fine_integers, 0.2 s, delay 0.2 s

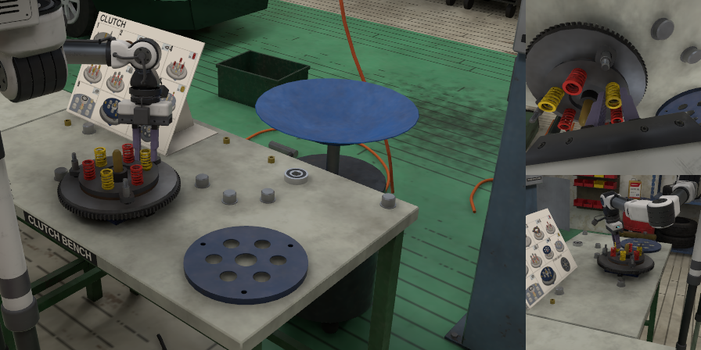R 508 139 103, -15 -18 -97, 77 -63 0, 25. Base. Camera -91 -1151 820, 51 71 -48, 82 -57 1
50770,13924,10320,27319,12931,-3303,2462,0,0,0

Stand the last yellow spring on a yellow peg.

50731,13920,9438,27327,12930,-3155,3763,-23,-1,1
